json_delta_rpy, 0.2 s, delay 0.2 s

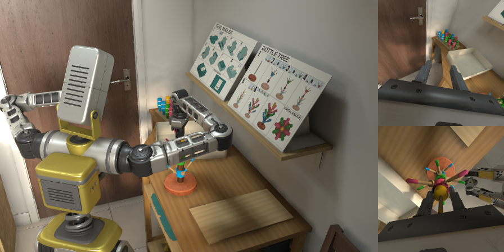R 404 -262 255, -1 0 -100, -100 4 0, 39. L 462 142 377, 88 -12 -46, -13 -99 0, 46. Base. Camera -888 -609 1047, 86 20 -47, 24 -97 1

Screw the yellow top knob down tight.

{"right": {"rotation": {"roll": 0.0, "pitch": 0.0, "yaw": 23.1}}}
